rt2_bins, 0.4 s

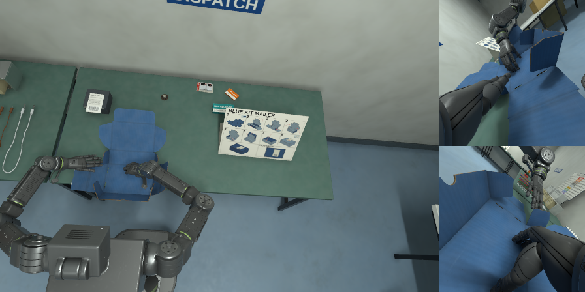R 455 20 812, 1 2 -100, 24 97 2, 81, tips 13 -11 103, 17 88 105, 4 89 104, -11 91 102, -24 88 85. L 466 257 832, 6 -16 -99, -31 94 -17, 23, tips 47 -87 63, 22 -120 81, 3 -126 89, -15 -122 82, -33 -101 74. Base. Camera 96 -260 2227, 36 -10 -93, 3 -99 12

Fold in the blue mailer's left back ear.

0 128 128 128 128 128 128 2 128 128 128 128 128 128 128 128 128 128 128 128 128 128 128 128 93 120 128 127 151 181 128 128 128 128 128 129 128 128 127 128 128 128 128 128 128 128 128 128
